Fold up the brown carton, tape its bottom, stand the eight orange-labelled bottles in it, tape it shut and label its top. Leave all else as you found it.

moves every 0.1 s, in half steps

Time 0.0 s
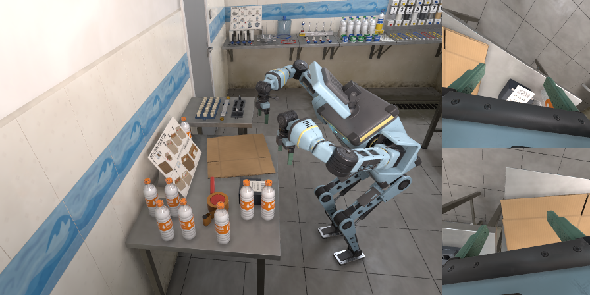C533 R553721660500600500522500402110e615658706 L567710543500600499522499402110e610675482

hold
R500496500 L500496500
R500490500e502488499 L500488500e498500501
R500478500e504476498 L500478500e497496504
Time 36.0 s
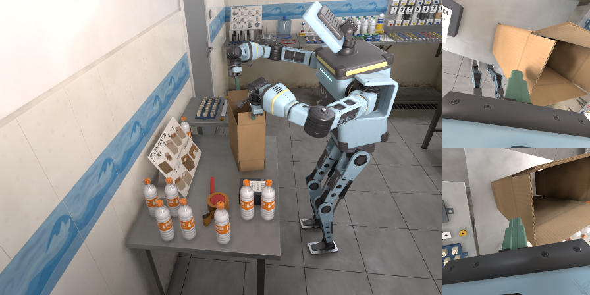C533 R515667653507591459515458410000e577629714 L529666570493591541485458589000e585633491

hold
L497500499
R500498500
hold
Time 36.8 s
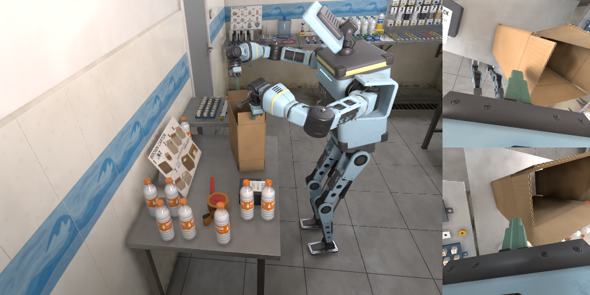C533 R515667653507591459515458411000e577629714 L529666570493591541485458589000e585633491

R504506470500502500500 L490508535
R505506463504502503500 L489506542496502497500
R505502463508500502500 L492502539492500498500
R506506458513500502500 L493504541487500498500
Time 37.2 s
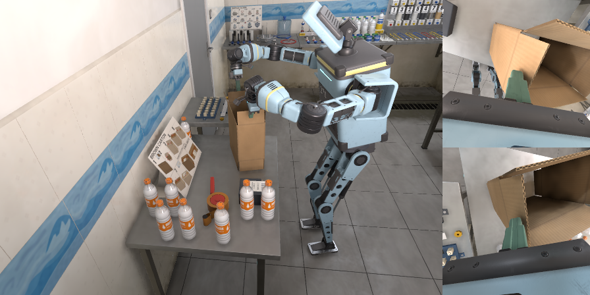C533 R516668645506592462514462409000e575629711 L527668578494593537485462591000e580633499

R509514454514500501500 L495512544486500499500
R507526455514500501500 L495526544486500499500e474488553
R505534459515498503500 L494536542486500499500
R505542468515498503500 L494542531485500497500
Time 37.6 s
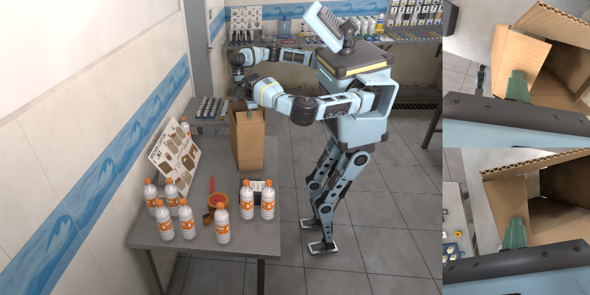C533 R517673637504596474516474405000e572628704 L526673587496596526485473595000e575630509

R504544477514500501500 L497546520485500497500
R502544487519500497500e486500471 L498548508481498503500
R501546497521498493500e484498463 L500550500479498507500
R498546508525498491500 L502554492475498509500
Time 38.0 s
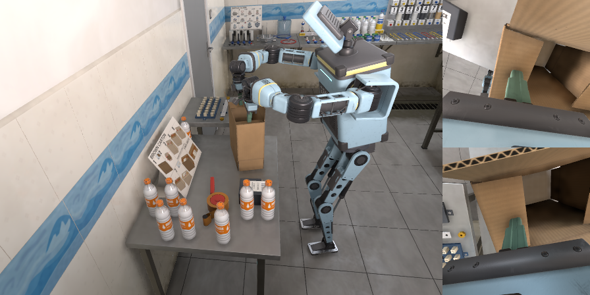C533 R518682635506599488516487402000e569628698 L525682588493599512484487598000e572631516

R494544519525498491500 L502548483475498509500
R495542528521498488500 L504544477480500509500
R494536535515500490500 L505540472486500508500
R492526536509500495500 L505530468491500505500
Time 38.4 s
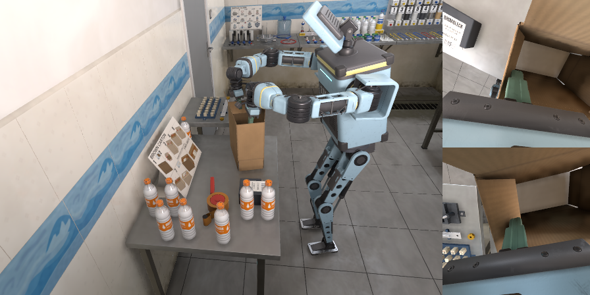C533 R517690640513599501516499401000e567631691 L526689583487599499484499599000e572632517

R493516533 L505520468
R496510523502500499500 L504514475
R499502507 L502508487
R503480485 L494488510e493486517
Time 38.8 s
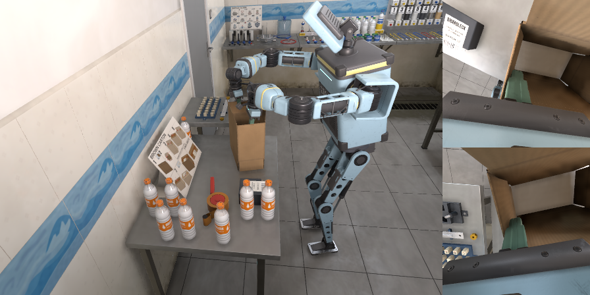C533 R517690642514599502516500401000e567631692 L527690582486599498485500599000e573632515

R507454462 L487462535
R510428460 L486432542
R511418471e502454478 L491418530
R507418485e503454485 L497418515
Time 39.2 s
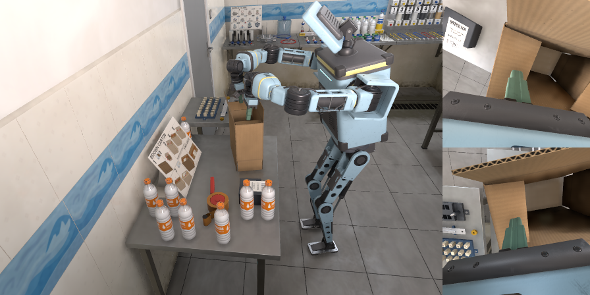C533 R519675634513599502516500401000e566625688 L524675589486599498484500599000e571626522

R503416494e504458486 L497416506
R501416497e508460489 L496416502
R500418500 L498416501
R503452501 L502452499
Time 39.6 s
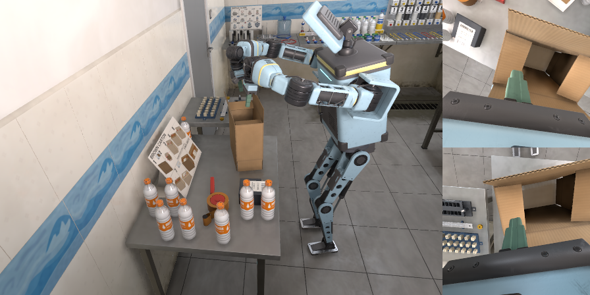C533 R519658634513599502516500401000e567616685 L524658589486599498484500599000e572616525

hold
hold
hold
hold
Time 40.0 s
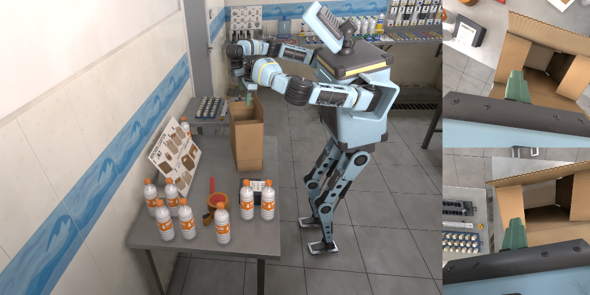C533 R519657634514599502516500401000e567615685 L524657589487599498484500599000e572616525

R500500500 L500500500
B501498504
B504491515
B509483528
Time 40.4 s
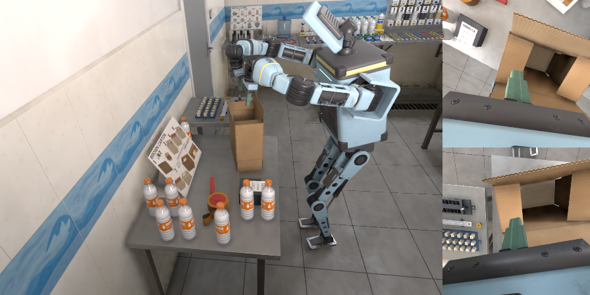C533 R517657632513599503519500402000e565615685 L524657587486599498481500598000e573616525

B513477539
B515474544
B513475541
B510481531
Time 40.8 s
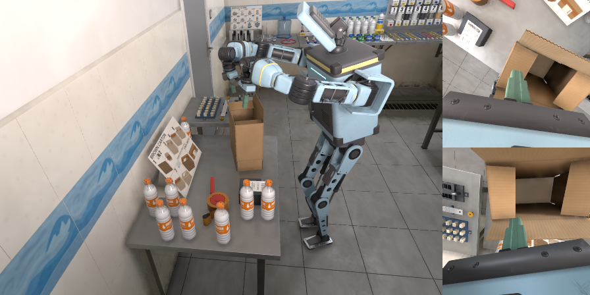C533 R508658626513599504531500405000e550615683 L519658582487599496470500595000e577616526

B505490517
hold
hold
hold
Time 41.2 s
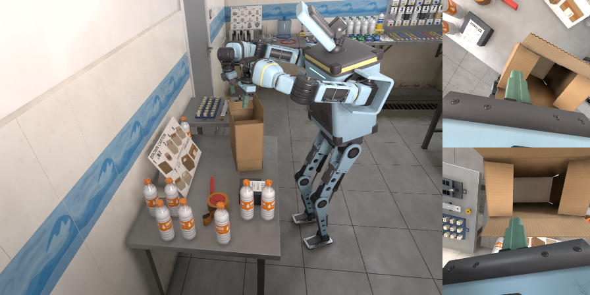C533 R507657624513599504533500405000e546615683 L520657581487599496468500595000e578616527

hold
hold
R488498491496476502500 L517496523503476505500
R477494479493452504500 L535492543508452510500
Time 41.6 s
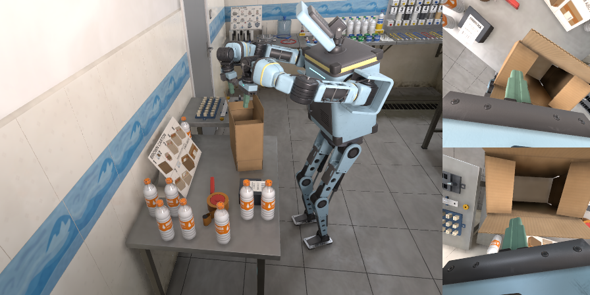C533 R505657623512599504544499410000e546615682 L522657584485599496457497590000e578615527

R475492475493442504500 L543490549509442513500
R473494476493442504500 L541492550509442513500
R473496476493442504500 L540490551511442512500e502478512
R473496476493440504500 L541490550514442513500e501476515
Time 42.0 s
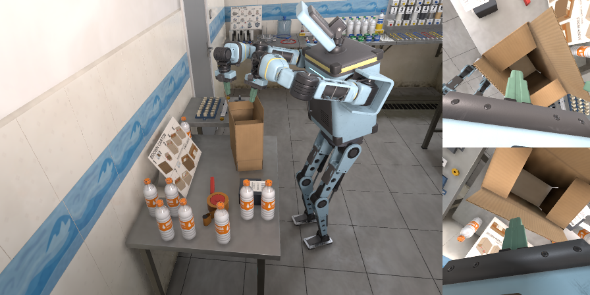C533 R500656618508600503577496437000e546616673 L531655595478597496424486563000e578612529

R473496476494440506500 L541490550516442512500e501480518
R472496474494442506500 L541492550516442512500e499482523
R472500474496442505500 L542494552516442512500e499480528
R472508479497440506500 L541498550517444511500
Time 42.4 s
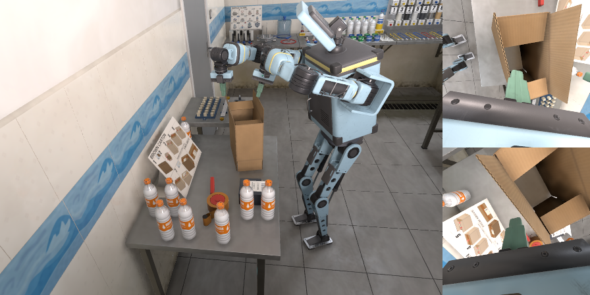C533 R494656612504600501597496476000e548616663 L540654606471596496407473524000e578608533

R476516481497440506500 L539508547517444511500
R480528484498444505500 L536526544517448511500
R487554489500462504500 L523556529513464507500
R495572496499482503500e488530525 L508576511506482503500
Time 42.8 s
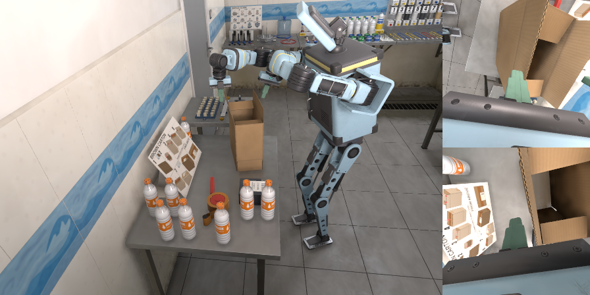C533 R491664609500600501600500510000e548620659 L546662614466594496406466491000e576608539

R512548500 L488554502503494501500
R529508502 L470516500
R546486505 L464496497500500504500e501496502
R554488507 L460498494499500510500e501494502
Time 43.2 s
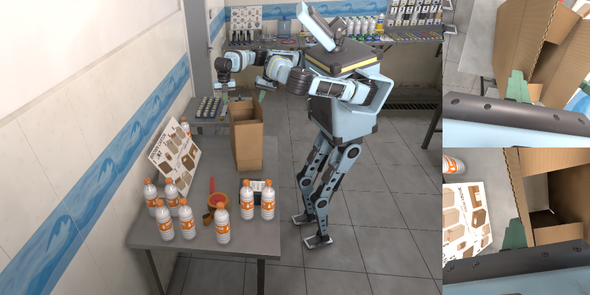C533 R497667610500600500599500511000e546621668 L540666613464593496407464490000e575612540

R554494507 L456504495498500517500
R550504504 L451512495499500519500
R550514504 L453522494497500520500
R549524503 L459534495497500520500
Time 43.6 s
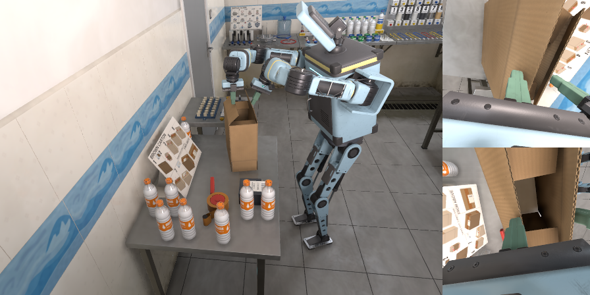C533 R508668611499600500599501511000e545621678 L531668613451587495413451491000e575612540

R542534502 L469540497497500520500
R529546502 L476540497499500519500
R515548503e499516514 L486534499500500516500
R512548500 L493532499499500514500
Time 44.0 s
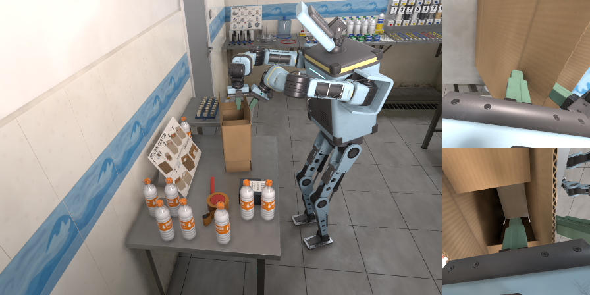C533 R514677612500600500599500511000e544625683 L527676612441580494420440491000e573616541

R507530501 L497522499
hold
hold
hold
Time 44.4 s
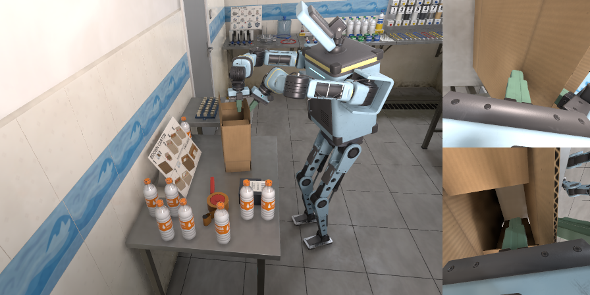C533 R514680612500600500599500511000e544626683 L526678612439579493422439491000e573618541

R499466503 L499466498
R500432512 L500432491e513458491
R497424531 L502424471
R496442555 L506442449
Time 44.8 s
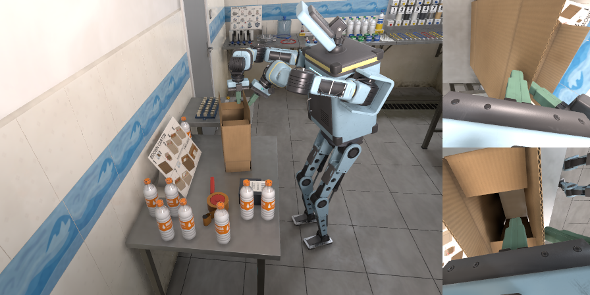C533 R514667617500600500599500511000e545621686 L527666608439579493422439491000e576611538

R493458570 L505458431
R492466577 L505466422
R491472580e516486562 L507472421
R493474575e517486557 L508474427
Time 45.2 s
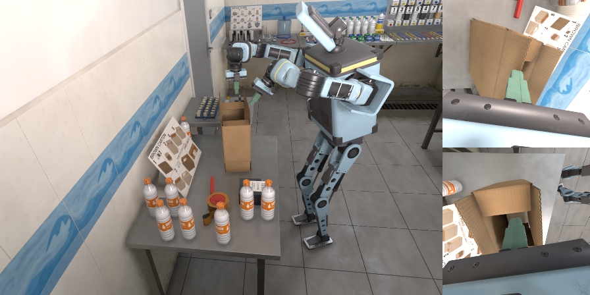C533 R512660633500600500599500511000e548619699 L528659591439579494422438491000e582608523

R495484546 L506484453
R500496516
hold
hold
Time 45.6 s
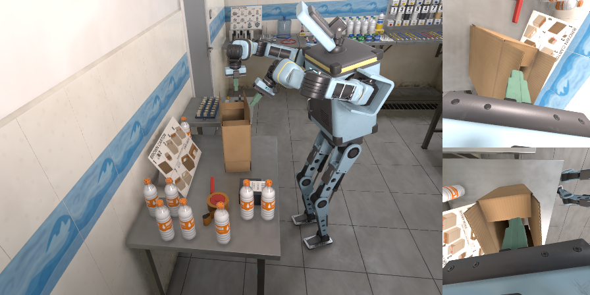C533 R512659637500600500599500511000e549618703 L529657587439579494422439491000e585607517

hold
hold
hold
L501500502
hold
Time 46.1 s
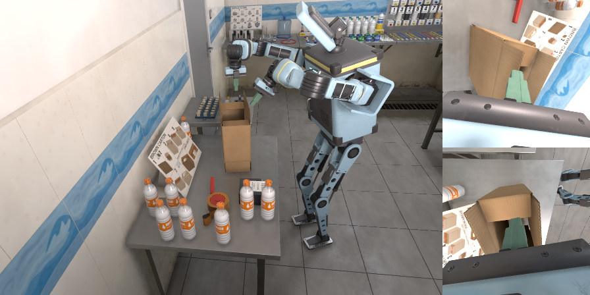C533 R512659637500600500599500511000e549618703 L529657588439579493422439491000e585607517

hold
hold
L500476500
L500452500
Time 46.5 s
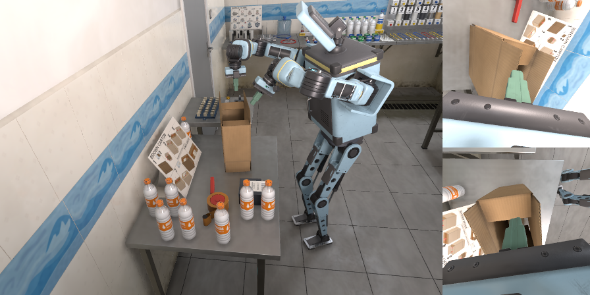C533 R512659637500600500599500511000e549618703 L529654588439579493422439491000e585607517

L499440498e514468501
L500446500e514468504
L500466500
L500488500
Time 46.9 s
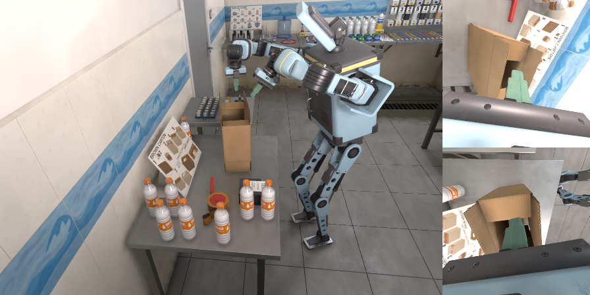C533 R512659637500600500599500511000e549618703 L529645588439579493422439491000e588601518

hold
hold
B500500501
B504499511
B511497529
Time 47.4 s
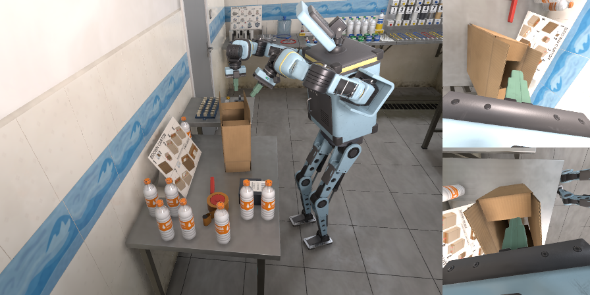C533 R511659636500600500599500512000e548618702 L529644587439579493422438490000e588601517

B517495545
B519494551
B518494546
B512496532
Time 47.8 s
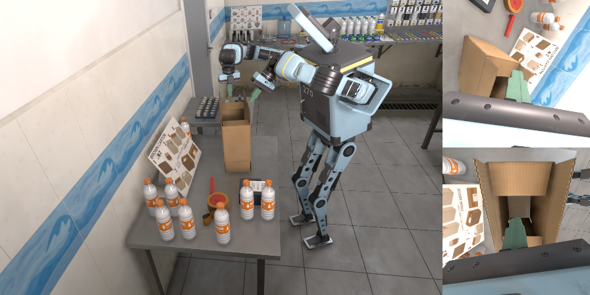C533 R501659618500600500597500525000e529618689 L526645571441579485424439480000e595601511

R505496502
hold
hold
hold
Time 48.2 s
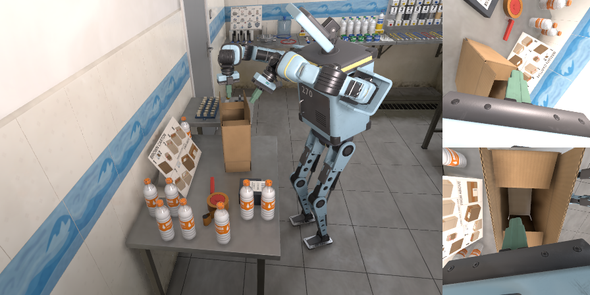C533 R502658615500600500596500527000e527618686 L527644569441579483424438478000e596601510

hold
hold
hold
hold
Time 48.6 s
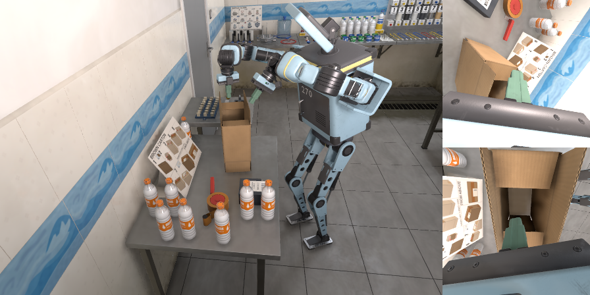C533 R501659615500600500596500527000e527618686 L527645569441579483424439478000e596601510

R464484492500512500500 L505508543500506491500
R424474482500522500500 L508518582502512483500
R409482479500526500500 L509524600502514478500
R416504480500526500500 L510522597502514478500
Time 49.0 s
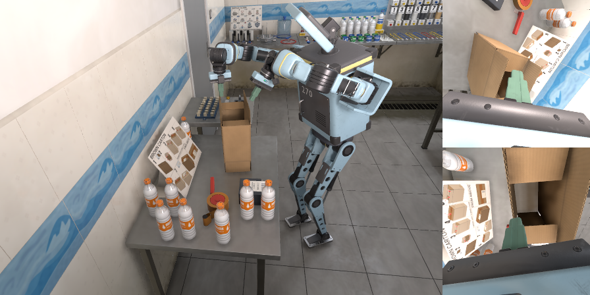C533 R488655612501600500599500515000e526616677 L528648583448585488417447483000e589601519

R448542488501518502500 L513522598505514479500e462504569
R478572494499510503500 L513524598506514481500
R495556498e495522507 L512536594506516481500
R498520501 L510552581504516482500
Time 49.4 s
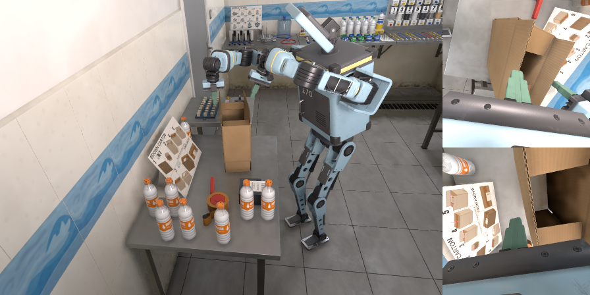C533 R482666610500600500600500505000e525621673 L531654604461592495408461491000e581604534

L506572549503510489500
R504502498 L502584520502504495500
R515502499 L488556502
R528500501 L474520498
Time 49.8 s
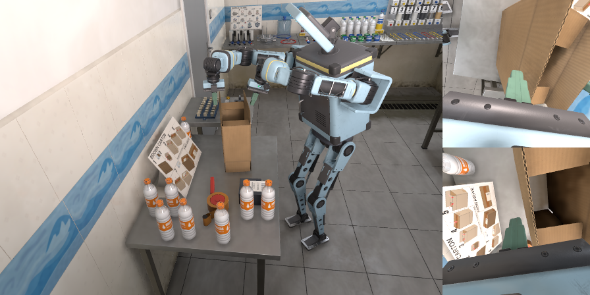C533 R483666610500600500600500505000e525621674 L530668610466594498406466495000e577612539

R536500503 L479500500
R538502502 L494500501
R538506502
R539514501
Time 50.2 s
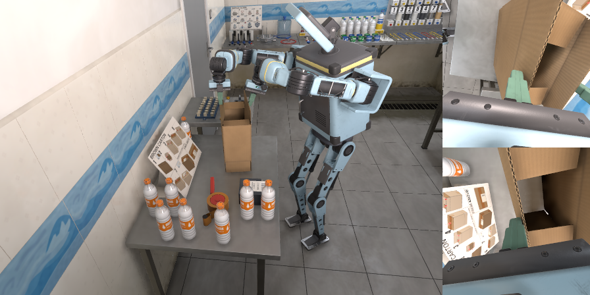C533 R490667611499600499600501505000e525622679 L528669610466594498406466495000e576613540

R537522500
R534528500
R528534501
R522540499e499512510
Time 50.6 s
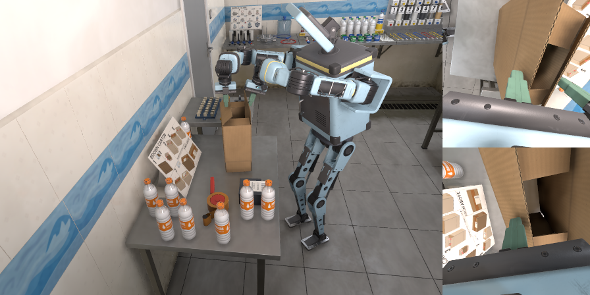C533 R497671611499600499600501505000e525624683 L528669610466594498406466495000e576613540

R513552499e497516506
R506556499
R500542500
R497518499500500500500
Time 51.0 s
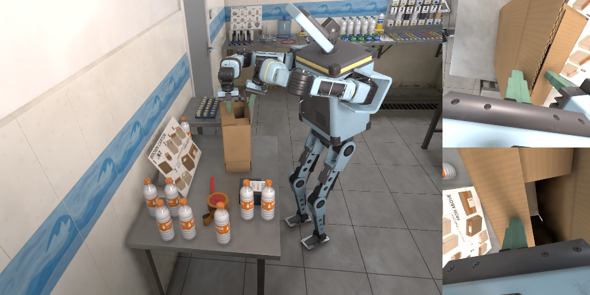C533 R500680611500600500600500506000e525627684 L528669610466594498406466495000e576613540

R497510499
hold
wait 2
L497500499
L496500500
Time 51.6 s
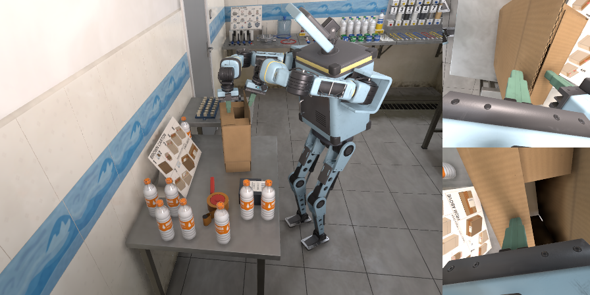C533 R500680611500600500600500506000e525627684 L528669610466594498406466495000e576613540

hold
hold
hold
L487498505499500507500
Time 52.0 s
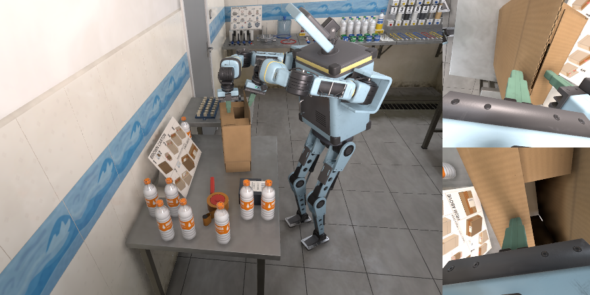C533 R500680611500600500600500506000e525627684 L527669610465594498406465495000e576613540

L475498509500500512500e501492513
L466502509500500516500e500494512
L459508504499500519500e499500507
L459520500500500521500
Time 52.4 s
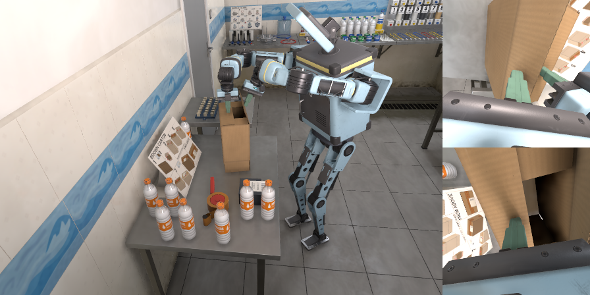C533 R499680611499600500600501505000e525627684 L521669612455589497411455495000e576613542

L458524498500500521500
L469532497499500519500
L476538497499500519500
L484544500500500516500
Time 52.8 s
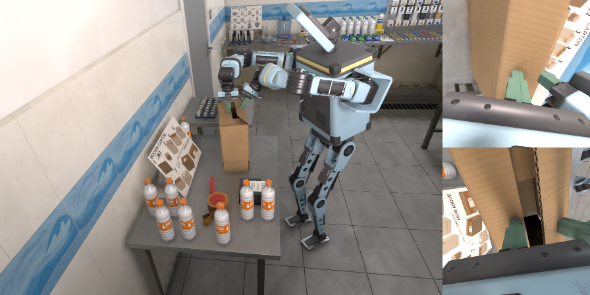C533 R500680611500600500600500506000e525627684 L516673611441581497419441495000e576614542

L490548499500500512500
L496540500
L500530500
hold
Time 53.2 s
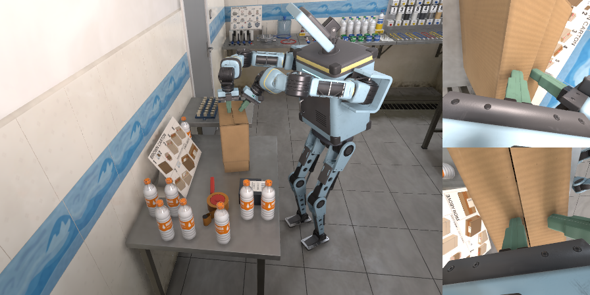C533 R500680611500600500600500506000e525627684 L515677611437578497422437495000e575617542

hold
hold
R496472502 L501478497
R498438508 L501444493e511462492
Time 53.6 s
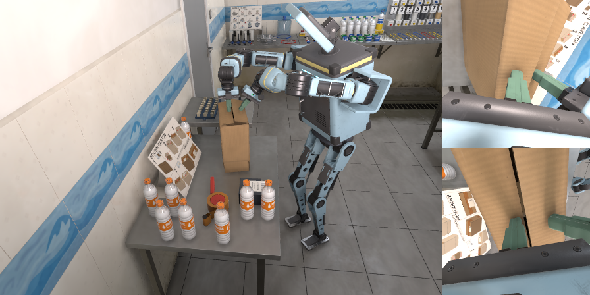C533 R500676611500600500600500505000e525626684 L515673611439579497421438496000e575616542

R499422528 L498426471
R503436551 L503432451
R499452569 L504448432
R497464577e518484563 L502464421
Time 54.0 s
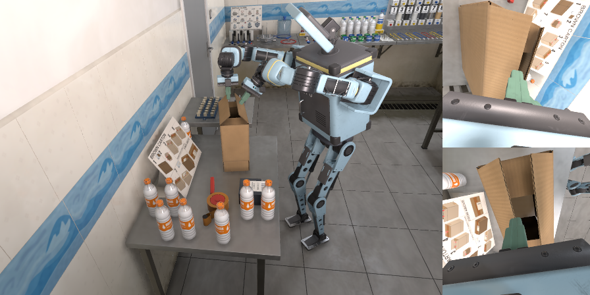C533 R500663623500600499600501506000e527621693 L515660600439579497421439496000e580608533

R495472583e520488566 L501470415
R497474577e521492559 L502472421
R499486548 L503488451
R498492517 L500494484
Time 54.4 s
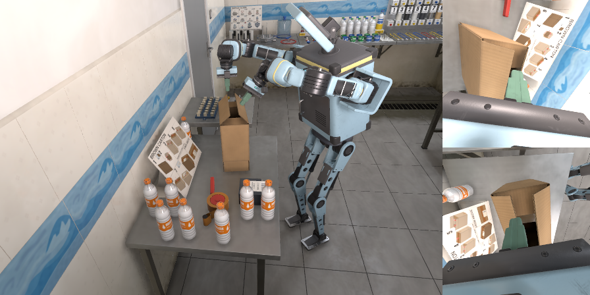C533 R500658636499600499600501506000e531619705 L516655586438579497421438496000e587606520

hold
hold
hold
hold
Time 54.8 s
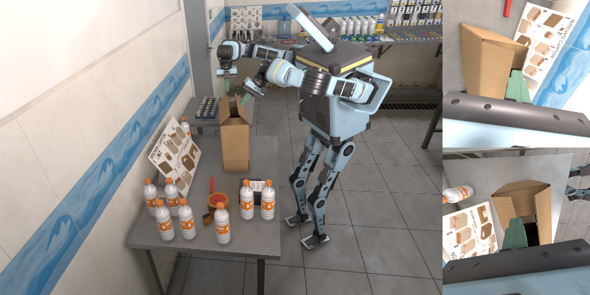C533 R499658636500600500600500506000e531619705 L516655586439579497421439496000e587606520

L503502501
R500502500
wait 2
L500502500
B501502500
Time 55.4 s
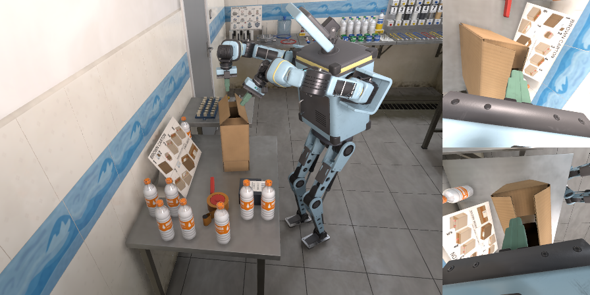C533 R499658636500600500600500506000e531619705 L516655587439579497421439496000e587606520

B502505499
B503507498
B504509498
B504512498
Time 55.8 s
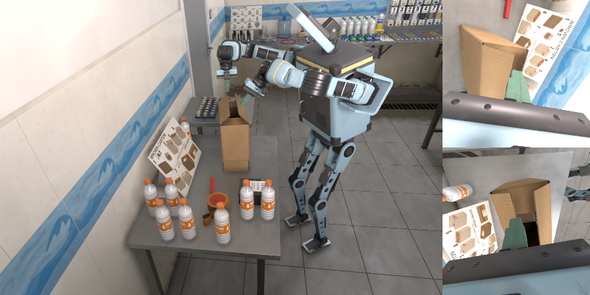C533 R499658634500600500600500505000e531619702 L516655584439579497421439496000e586606518

B505514498
B506516498
B508518497
B509520497
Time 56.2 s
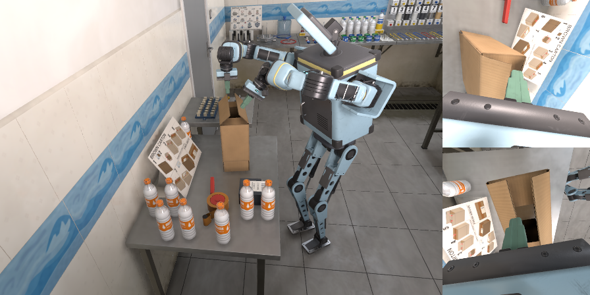C533 R500658628500600500600500504000e532619696 L516655578439579498421439497000e586606511

B509522496
B509524496
R502500499 B510526496
B511528495
